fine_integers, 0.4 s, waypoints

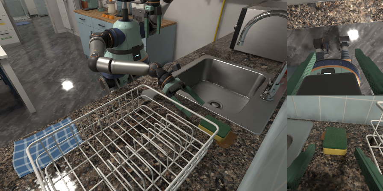R 762 -260 969, 93 1 -37, 0 -100 -2, 80. L 342 -58 1119, 0 0 -100, 0 -100 0, 80. Camera 957 -718 1380, -58 55 -61, 69 72 -1
76166,-26018,96939,-25878,86,-17552,8000,34203,-5799,111934,-31414,2,-28,8000

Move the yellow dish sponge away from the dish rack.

81223,-26028,94121,-25578,104,-17938,8000,34240,-5795,111916,-31416,8,-19,8000
